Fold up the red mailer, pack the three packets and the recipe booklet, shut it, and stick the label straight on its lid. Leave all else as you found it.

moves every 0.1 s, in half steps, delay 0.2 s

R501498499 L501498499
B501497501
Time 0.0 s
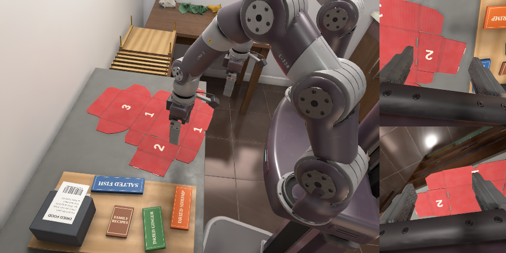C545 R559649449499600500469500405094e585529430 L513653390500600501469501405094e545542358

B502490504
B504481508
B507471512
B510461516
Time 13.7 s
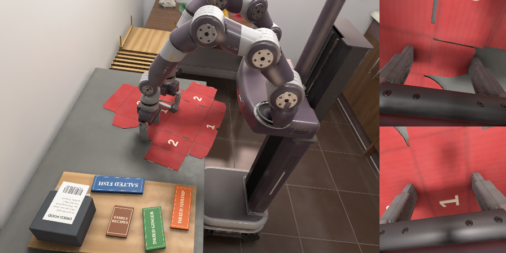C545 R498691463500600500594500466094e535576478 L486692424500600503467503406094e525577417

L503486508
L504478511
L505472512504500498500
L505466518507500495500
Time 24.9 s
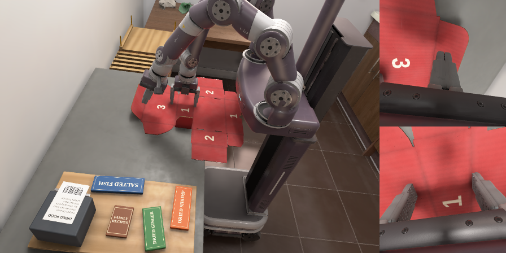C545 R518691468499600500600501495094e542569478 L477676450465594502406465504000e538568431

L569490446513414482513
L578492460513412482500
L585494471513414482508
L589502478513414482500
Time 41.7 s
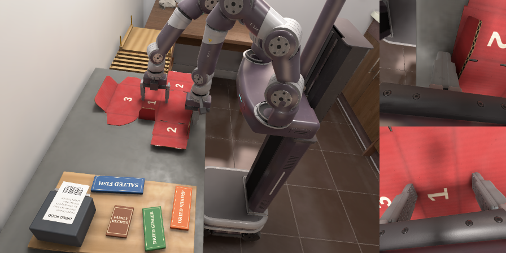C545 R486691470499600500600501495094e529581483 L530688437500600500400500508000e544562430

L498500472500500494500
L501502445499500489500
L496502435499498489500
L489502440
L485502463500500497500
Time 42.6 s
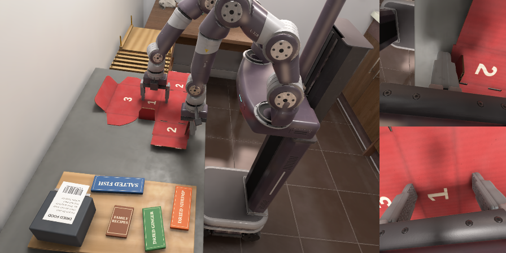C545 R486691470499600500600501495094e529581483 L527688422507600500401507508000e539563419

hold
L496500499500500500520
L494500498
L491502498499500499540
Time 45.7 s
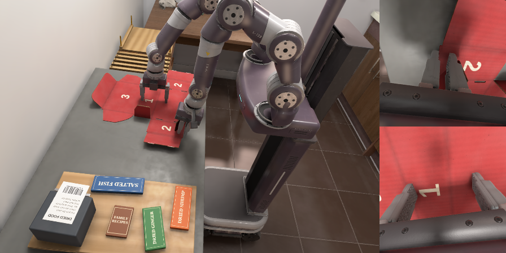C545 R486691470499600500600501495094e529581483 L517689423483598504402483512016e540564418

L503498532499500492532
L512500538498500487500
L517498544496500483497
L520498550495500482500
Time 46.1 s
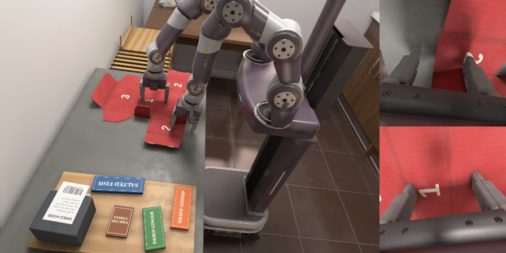C545 R486691470499600500600501495094e529581483 L517688428486599504402486512081e541564421

L517498550495500485479
L511498542496500489500
L503496532500500494476
L496498520
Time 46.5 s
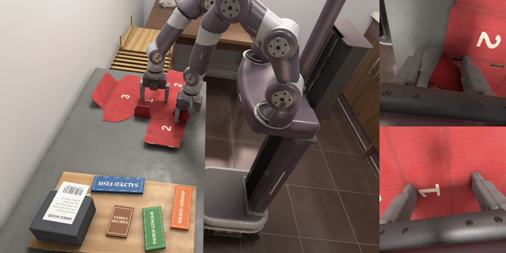C545 R486691470499600500600501495094e529581483 L521688438498600500401498512060e542564429

L489500509501500501479
L489500504
L492500501500500500492
L493500502501500499492
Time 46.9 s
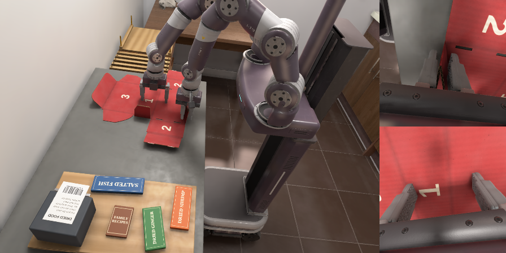C545 R486691470499600500600501495094e529581483 L521687443500600500401500512016e542565432

L493500502500502500494
L492500501501502501494
L493500502501502501494
hold
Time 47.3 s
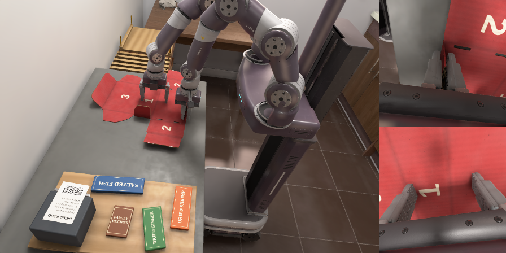C545 R486691470499600500600501495094e529581483 L520687443500600500401500512011e542565432

hold
L491500498501502501539
L488498495501502501540
L476496484501502501540
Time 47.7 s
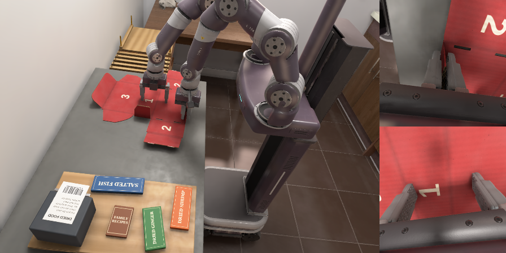C545 R486691470499600500600501495094e529581483 L520687443501600500401501511011e542565432

L469492475500502500540
L470484471500500500540
L476472473
L485442484
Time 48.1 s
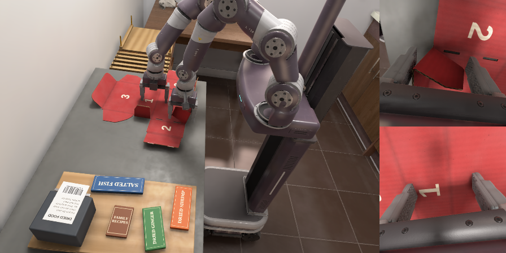C545 R486691470499600500600501495094e529581483 L515686439500600500401500512093e540565429

R501520501 L490418499
R501504501 L478430528
R506484505500500500493 L455460557
R525460533 L442486574
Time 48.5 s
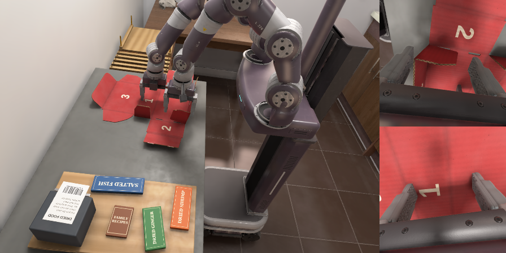C545 R486691470499600500600501495094e529581483 L512673437500600501401499512094e546557424

R546442562500500500477 L439504575
R561438576 L437530556
R561440576501502496477 L430554534
R563444574501504493500 L423566520
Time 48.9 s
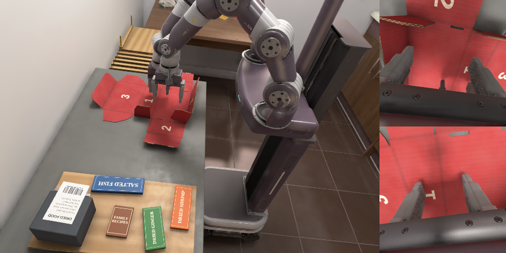C545 R492683479499600500600500495064e533572487 L499671452501600500401501512094e543560431

R567448570499504492477 L424566516500500503500
R584464553499504492500 L440554514
R603480535501504490495 L459540510
R615494521501504490500 L478528504
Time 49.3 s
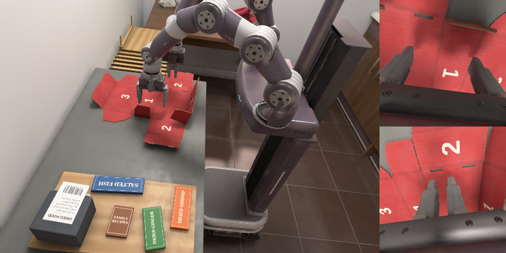C545 R505672494503600499600497492018e544559497 L483684457501600499401501512094e530577435

R616500514501506493500 L494522500
R613502512501504493500 L501516499
R610504512501502493500 L501514499
R591504509 L501514499
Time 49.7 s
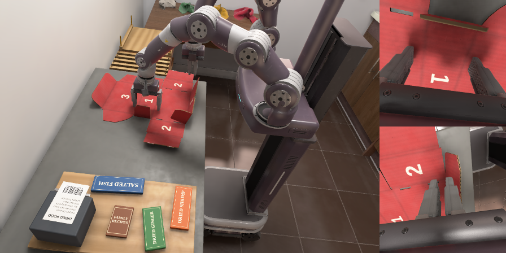C545 R529671499508600499599492489013e555552501 L479690458500600500401500512094e526585437

R567502506 L501516499
R534500504 L501516499
R510500501
hold
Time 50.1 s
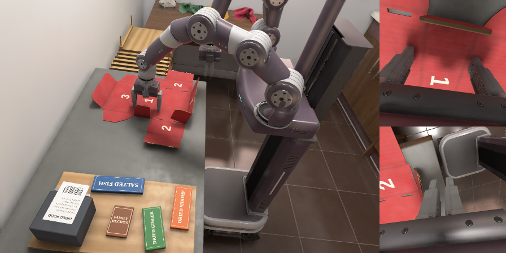C545 R546671501510600499599490488013e562548502 L479691458499600500401499512093e525586437

hold
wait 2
R497500500
hold
hold
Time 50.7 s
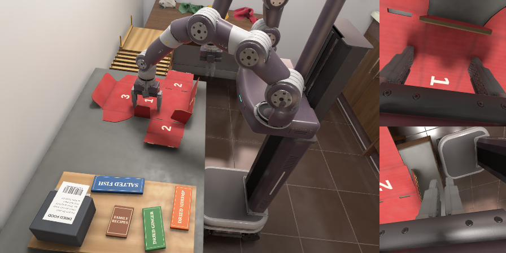C545 R547671501510599499599490488013e563548502 L479691458499600500401499512093e525586437

hold
R489534501500502506500 L501520499
R480570504501502511500 L501522499
R473580506501500517500
R469572508501500523500
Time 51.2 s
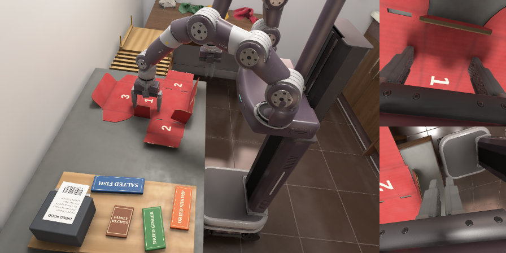C545 R546674501509600499599491487013e560550502 L479691458499600500401499512093e525586437

R462546507502500525500
R456518504500500524503
R454504504501500520500
R455500506501500514503
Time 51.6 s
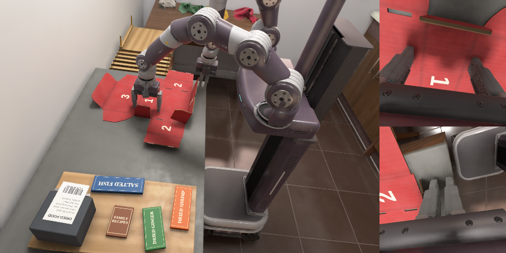C545 R540689503494600500599506487013e548562503 L479691458499600500401499512093e525586437

R458500503501500508500
R462500498499500504519
R468498491
R479498484500500500522
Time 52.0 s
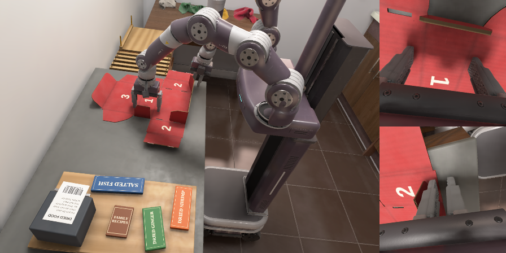C545 R531689504484599501598516488017e547563503 L479691458499600500401499512093e525586437

R490498475498500496500
R497498468499500492523
R503498460499500486500
R506496454499500483497
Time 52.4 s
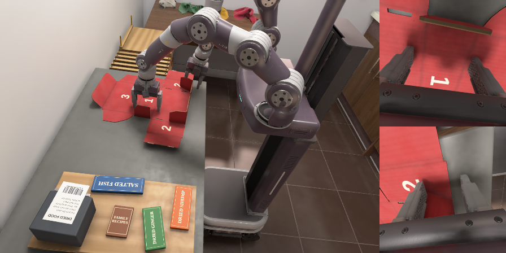C545 R526689500484599500598516487058e546563501 L479691458499600500401499512093e525586437

R503496454499500483500
R502496456500500484500
R500498460502500489482
R498498466
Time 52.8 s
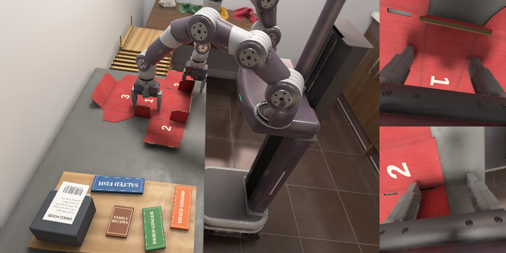C545 R527688491495600499599505487078e545563494 L479691458499600500401499512093e525586437

R495498472500498497476
R491498484
R488500495500500500490
R489500501500500500490
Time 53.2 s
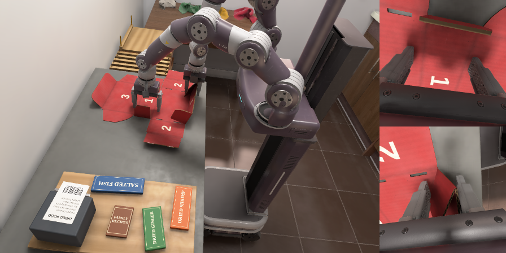C545 R528688484500600500599500487036e545563489 L479691458499600500401499512093e525586437

R492500501500500500490
R493500499500500500490
R494500500500500500492
R494500500500500500492
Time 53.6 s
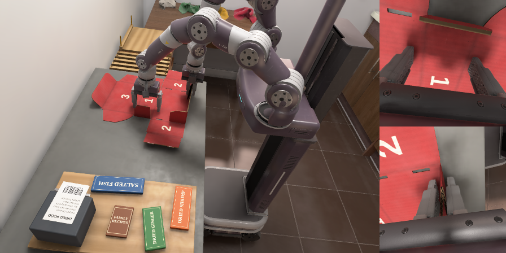C545 R526688483500600501599500487017e545563488 L479691458499600500401499512093e525586437

R496500502500500500494
R497500500500498500494
R497500500500498500494
R496500502500498500538
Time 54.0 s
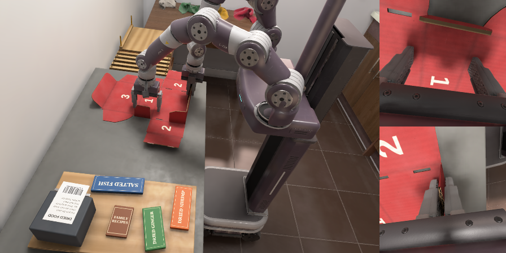C545 R526688483500600501599500487012e544564488 L479691458499600500401499512093e525586437

R497500503
R494500510499498499540
R484496521499500499535
R476490533500500500530
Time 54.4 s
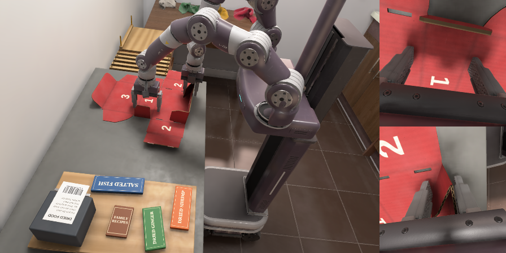C545 R525688484500600501599500487050e544563489 L479691458499600500401499512093e525586437

R479484535
R485480538
R492486552
R492494563500502500500
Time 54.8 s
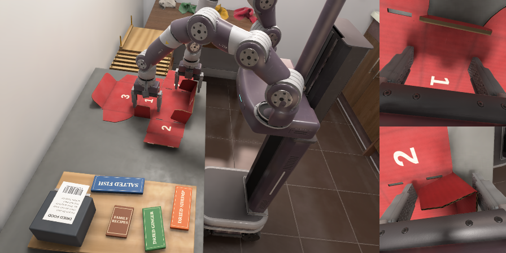C545 R522685490500600500599500487094e544562494 L479691458499600500401499512093e525586437

R485498562500510500500
R469498553501524499500
R450502533501548499500
R434504514501570499500
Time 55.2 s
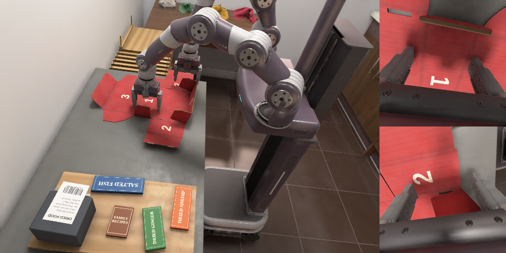C545 R520683502500600499599500484094e545561502 L479691458499600500401499512093e525586437

R431508500499578499500
R430510494499580499500
R431510490500580500500
R431512487500578500500
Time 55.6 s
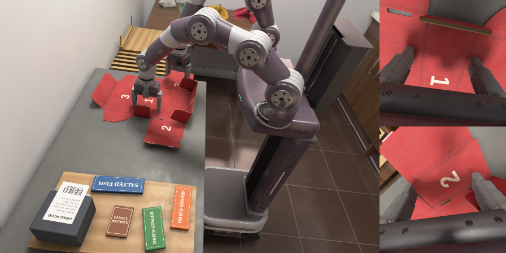C545 R507684506501600498581498442094e539565505 L479691458499600500401499512093e525586437

R430512486500578500500
R433510489500580500500
R447508490497580500500
R466506494497570500500
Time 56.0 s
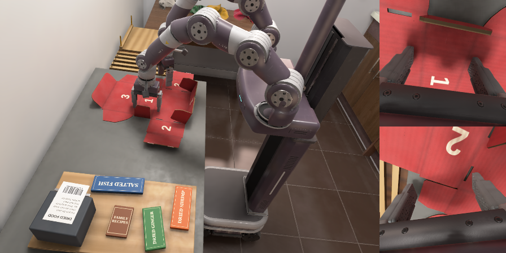C545 R493686504501600497534497406094e532573504 L479691458499600500401499512093e525586437

R481504497499540501500
R493502499
hold
hold
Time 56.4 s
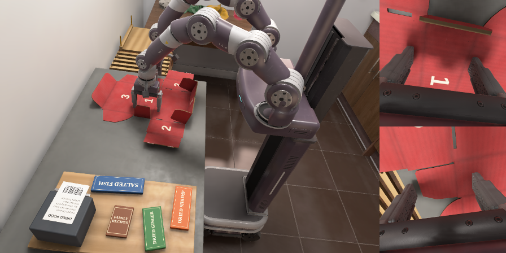C545 R485688502500600496487496401094e529577504 L479691458499600500401499512093e525586437

R498504506
R495508512
R495514509
R497516503
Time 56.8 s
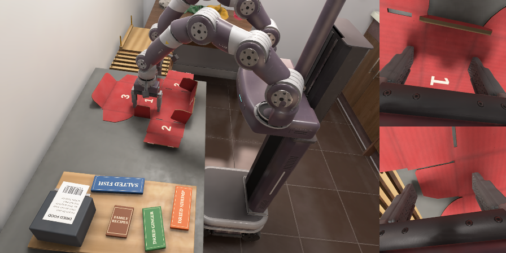C545 R484688503499600495487495401094e529577504 L479691458499600500401499512093e525586437

R499516499
R498514496
R497510492
R498506487
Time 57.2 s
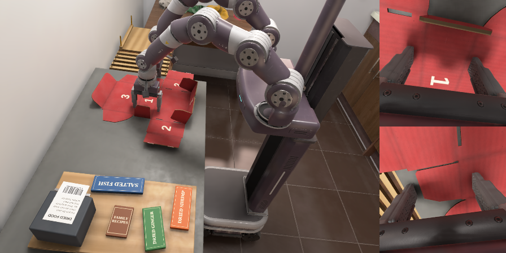C545 R484691504499600495487495401094e527580505 L479691458499600500401499512093e525586437

R497506482
R497506482
hold
hold
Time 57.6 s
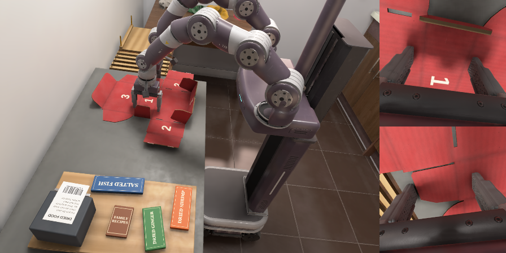C545 R484692502499600497487497401094e527580503 L479691458499600500401499512093e525586437

hold
R498506493
R498506490
R496506489
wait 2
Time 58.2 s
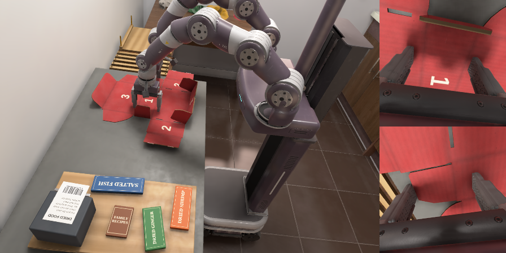C545 R484692501499600497487497401094e527580503 L479691458499600500401499512093e525586437

R498496490
R498488490
R498478490
R496472486496500499500
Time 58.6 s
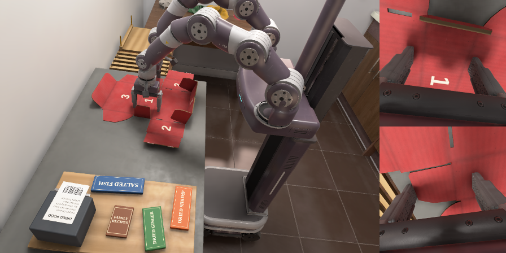C545 R484691501499600497487497401094e527580503 L479691458499600500401499512093e525586437

R496466480492500501500
R494462473489500501500
R495462463486500501500
R493466454485500502500
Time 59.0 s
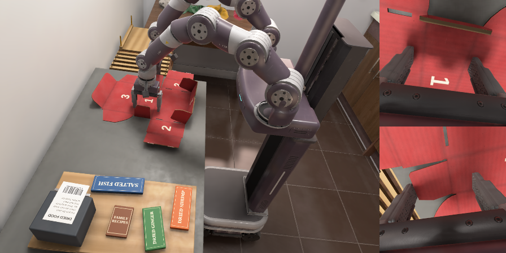C545 R483684500499600494487494401094e529576502 L479691458499600500401499512093e525586437

R491470452485500502500
R492474455486500501494
R492484461489500501500
R492498466490500502482
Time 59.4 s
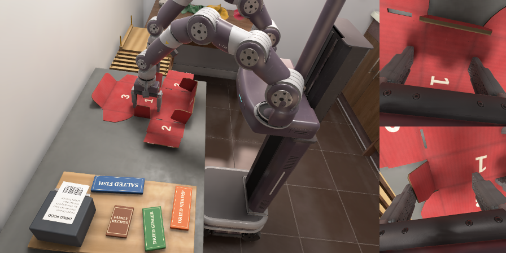C545 R482677491498599485487485402094e532572501 L479691458499600500401499512093e525586437

R495512469492500501500
R495524472494500500480
R497536479
R496542486497500500484
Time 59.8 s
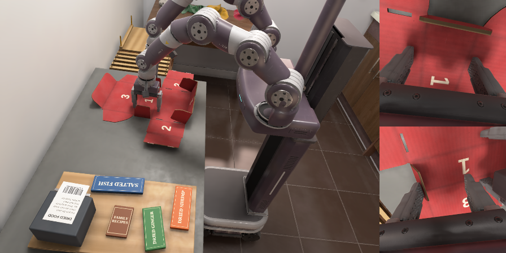C545 R481677484498598479487479403055e532572499 L479691458499600500401499512093e525586437

R497544495
R499542499
R499534501
R500526503
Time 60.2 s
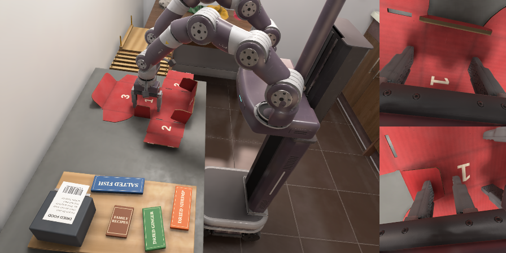C545 R481686481497597478487478403034e529578498 L479691458499600500401499512093e525586437

R500516503
R500514503500500500511
R499494501504500498500
R500472506508500497535
